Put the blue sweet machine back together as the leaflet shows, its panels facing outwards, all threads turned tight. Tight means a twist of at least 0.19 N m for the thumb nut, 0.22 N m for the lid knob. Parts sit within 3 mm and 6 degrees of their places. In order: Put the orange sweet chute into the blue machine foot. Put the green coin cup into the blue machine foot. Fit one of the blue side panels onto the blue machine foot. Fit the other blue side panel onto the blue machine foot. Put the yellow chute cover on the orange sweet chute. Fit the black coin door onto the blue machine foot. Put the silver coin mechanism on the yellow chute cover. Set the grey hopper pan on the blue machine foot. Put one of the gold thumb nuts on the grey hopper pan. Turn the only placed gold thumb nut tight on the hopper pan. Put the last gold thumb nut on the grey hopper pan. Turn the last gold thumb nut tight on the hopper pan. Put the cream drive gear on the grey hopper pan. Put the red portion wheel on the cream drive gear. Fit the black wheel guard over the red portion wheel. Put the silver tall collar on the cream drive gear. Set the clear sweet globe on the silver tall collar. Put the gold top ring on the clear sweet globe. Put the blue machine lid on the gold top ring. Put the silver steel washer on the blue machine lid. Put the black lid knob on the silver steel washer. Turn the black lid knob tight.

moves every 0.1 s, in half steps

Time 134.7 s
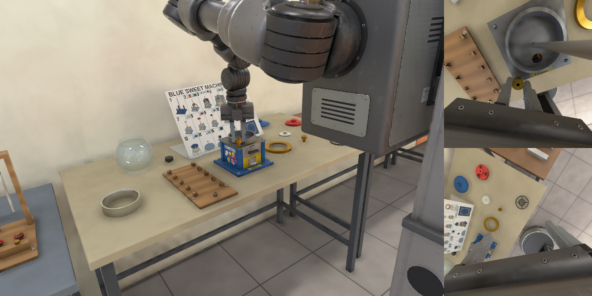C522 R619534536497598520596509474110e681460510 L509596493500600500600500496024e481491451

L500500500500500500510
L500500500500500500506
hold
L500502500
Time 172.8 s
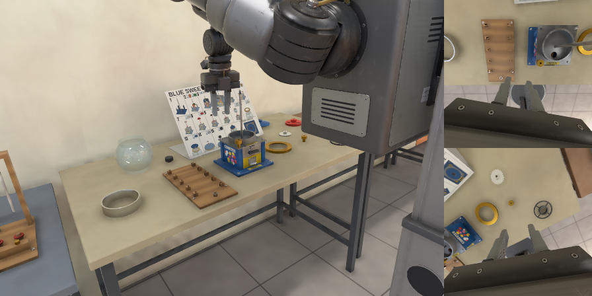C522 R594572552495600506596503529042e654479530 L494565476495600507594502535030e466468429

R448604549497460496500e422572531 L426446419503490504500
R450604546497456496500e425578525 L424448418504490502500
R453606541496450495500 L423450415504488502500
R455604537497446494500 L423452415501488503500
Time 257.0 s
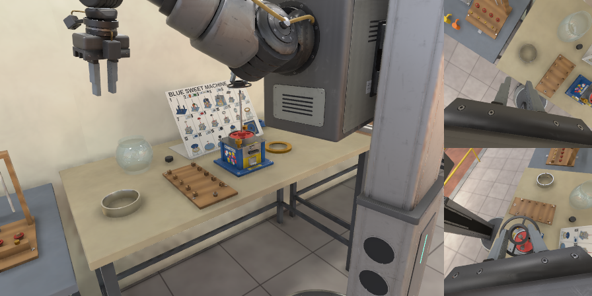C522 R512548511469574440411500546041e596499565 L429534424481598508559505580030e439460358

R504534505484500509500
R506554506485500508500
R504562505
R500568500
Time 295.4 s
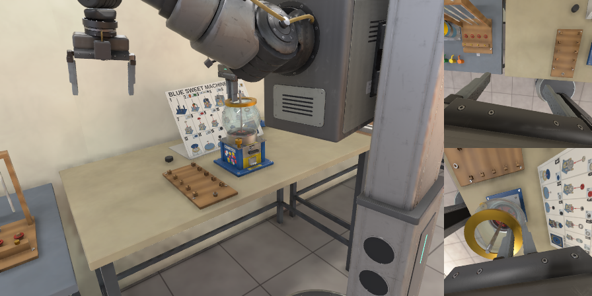C522 R506566523500600501446499584017e560474543 L429534424481598508591514539110e438461358

R500506500
R500504500
hold
hold
R500504500500500500510
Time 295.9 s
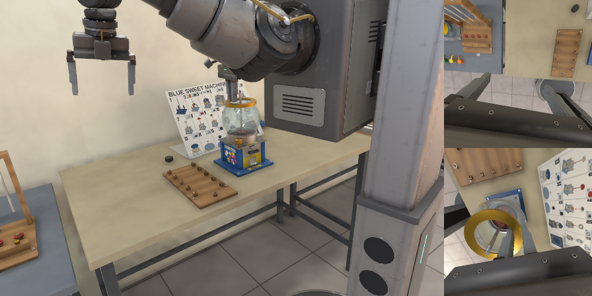C522 R506567523500600501446499584017e560475543 L429534424481598508591514539110e438461358

hold
hold
hold
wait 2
R503480499
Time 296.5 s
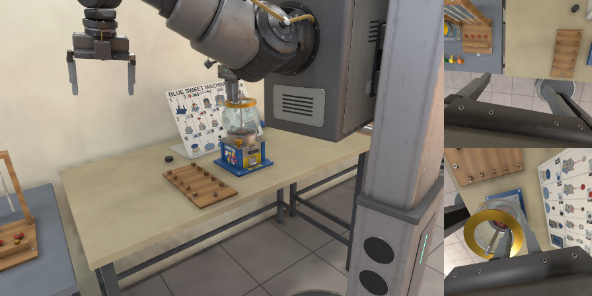C522 R506567523500600501446499584027e560475543 L429534424481598508591514539110e438461358

R502458501500502500500
R503442511499510502500
R506444522498520504500
R515452540496528507500
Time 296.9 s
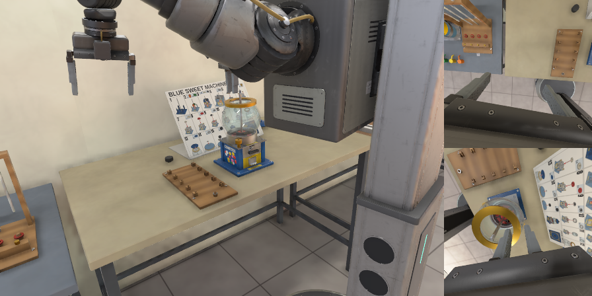C522 R507557524498600501451499587027e564469543 L429534424481598509591514539110e438461358

R523464554496532507500
R534476568496536507500
R540488578496538507500
R547502589498538508500
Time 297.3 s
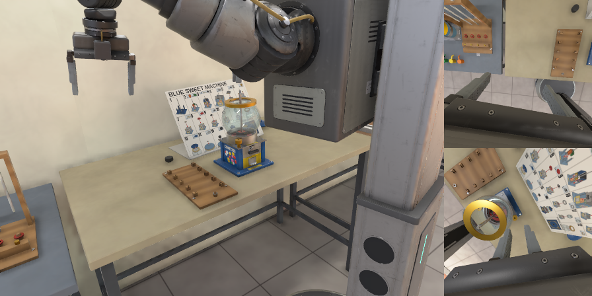C522 R513551537493600499473499596027e576468549 L429534424481598508591514539110e438461358

R553514599498536508500
R557528601498534508500
R557538601498532508500e575532534
R554546597501530507500
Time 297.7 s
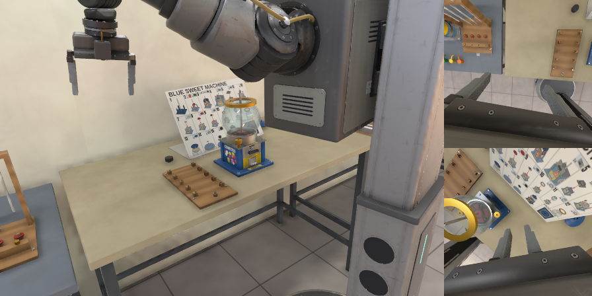C522 R524556556488599499497500600027e592474557 L429534424481598508591514539110e438462358

R553548596502528505500
R551552596502528505500
R548552596502526505500
R545554597502526505500
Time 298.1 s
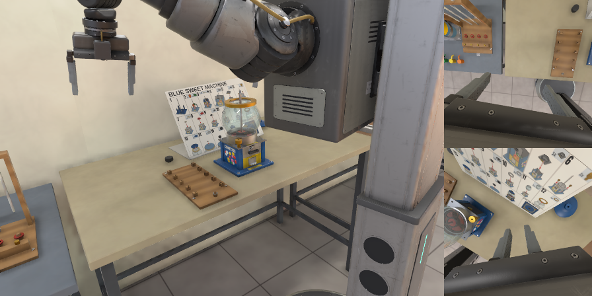C522 R534565575484599503516500599027e603482562 L429534424481598509591514539110e438462358

R542554600503528506500
R536556601503530506500
R532558601503532506500
R526564600502534508500
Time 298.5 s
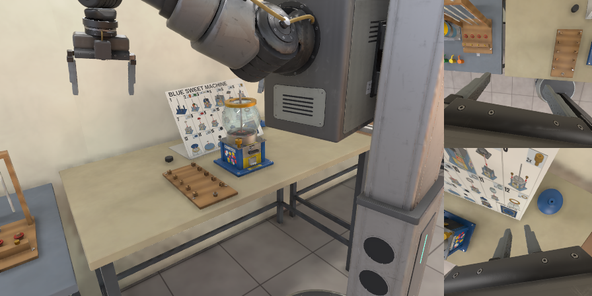C522 R542576595481598507535500594027e608491564 L429534424481598509591514539110e438462358

R518572598504538509500
R512576595507542508500
R504580593507546508500
R496576591509550509500
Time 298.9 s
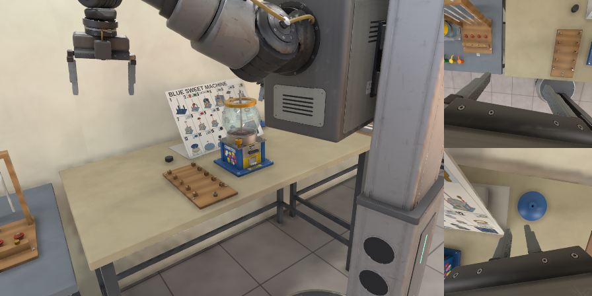C522 R545590614479597516559500580027e604503566 L429534424481598508591514539110e438462358

R489574587509552509500
R487556570510546507500
R488540552508536507500
R490522531504522505500
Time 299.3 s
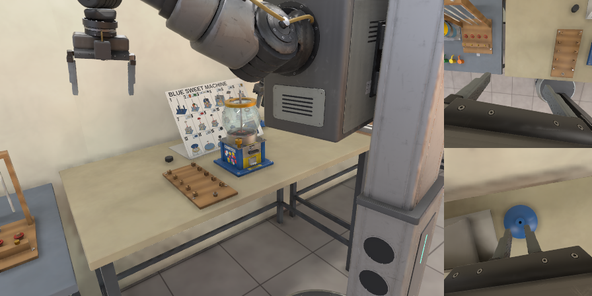C522 R544602629481595527581500558027e594515565 L429534424481598508591514539110e438461358

R495510513504510502500
hold
R500502500
hold
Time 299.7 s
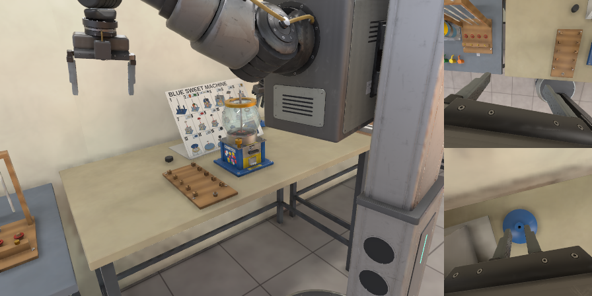C522 R543603631482594529584500555027e592516564 L429534424481598508591514539110e438461358

hold
hold
R498522499500500500519
R498540499
R500556500
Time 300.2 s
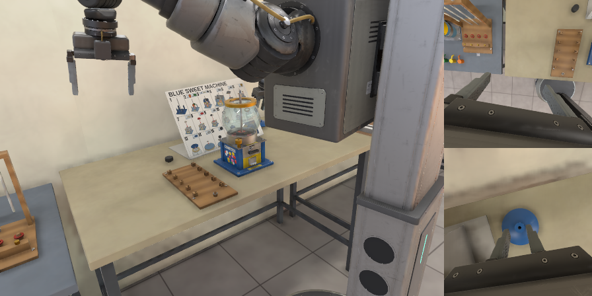C522 R543608630482594529584500555041e590519564 L429534424481598508591514539110e438462358

R500554500
R498552499
R499546502
R498540504
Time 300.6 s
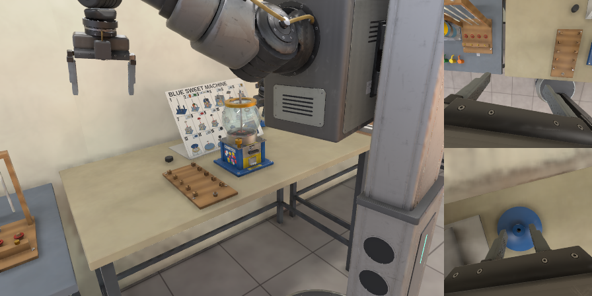C522 R543618631482594529584500555046e586526562 L429534424481598508591514539110e438461358

R495536504
R496522503
hold
hold
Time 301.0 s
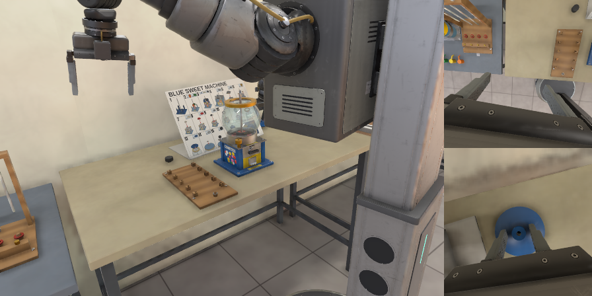C522 R542621631482594529584500555046e583531560 L429534424481598508591514539110e438461358

hold
R500502500
R500502500499500502460
R500502500500500500460
R500502500500500500460
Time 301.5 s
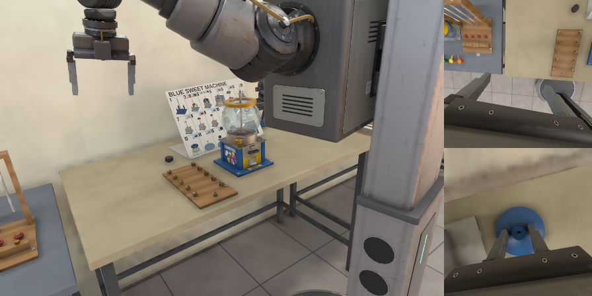C522 R543621631481594529584500555035e583531560 L429534424481598508591514539110e438462358

R500502500500500500465
hold
hold
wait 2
R503482499500494500500
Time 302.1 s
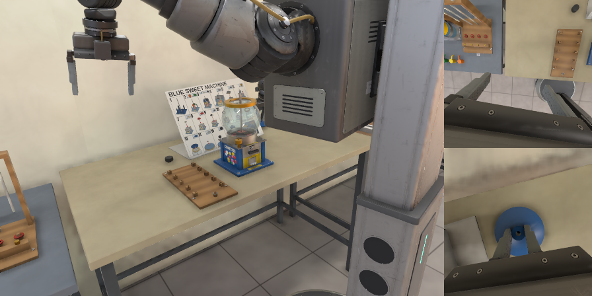C522 R542621631481594529584500555027e583531560 L429534424481598508591514539110e438461358

R506458494500486500500
R513424484500468500500
R521406470500452500500e595402531
R526394460499442502500
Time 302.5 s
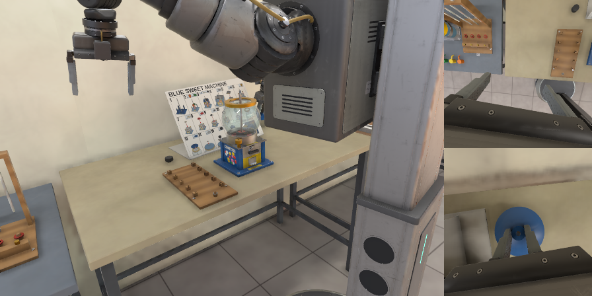C522 R544609629477594525572499569027e595518565 L429534424481598508591514539110e438461358

R528394447497440501500
R524396438498442499500
R522400430498444499500
R512410423498450499500e567444493
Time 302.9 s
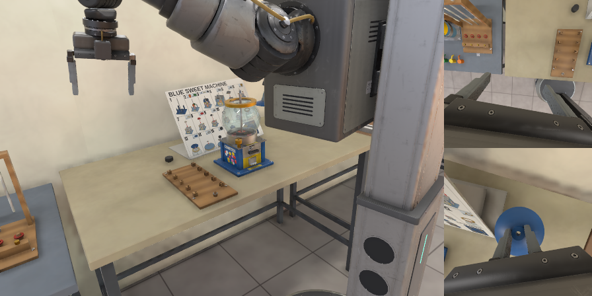C522 R549588617469594514540499592027e613501566 L429534424481598508591514539110e438461358

R504418416498452499500
R492428409498454499500
R479434404498456499500
R464440399497458501500
